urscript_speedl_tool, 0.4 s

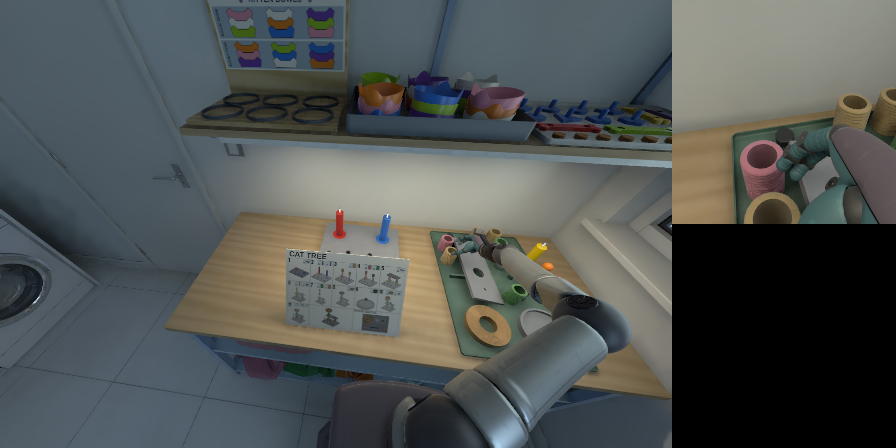R 529 749 641, -47 81 35, 60 0 80, 66, tips 14 6 124, 24 87 125, 6 88 125, -10 40 66, -21 39 60. Base. Camera 861, 0 69 73, 100 0 0

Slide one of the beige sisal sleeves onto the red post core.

speedl(in_tool([-0.016, 0.003, 0.041, 0.00, 0.00, 0.00]), a=5)
rq_move(78)
set_thumb([0.000, 0.000, 0.000])
set_index([0.000, 0.000, 0.000])
set_middle([0.000, 0.000, 0.000])
set_ring([0.000, 0.000, 0.000])
set_little([0.000, 0.000, 0.000])
set_base([0.000, 0.000, 0.000])
